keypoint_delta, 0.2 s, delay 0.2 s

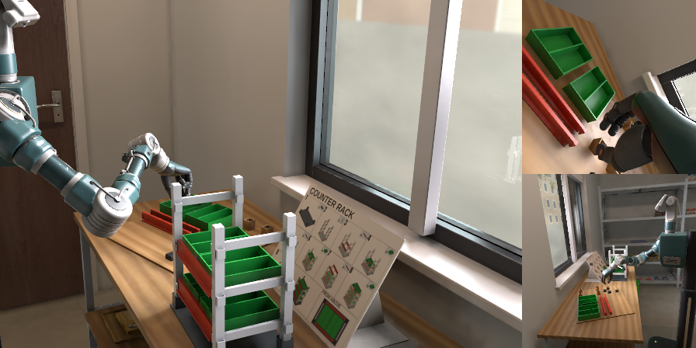R -245 623 1710, 25 96 -8, 51 -6 86, 18, tips 15 31 125, 24 63 126, 6 63 125, -10 40 66, -22 39 59. Base. Camera 776, 1 30 95, 100 -2 0

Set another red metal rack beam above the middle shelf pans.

R478555598475503500480506486t500500500i500500500m500500500r500500500l500500500
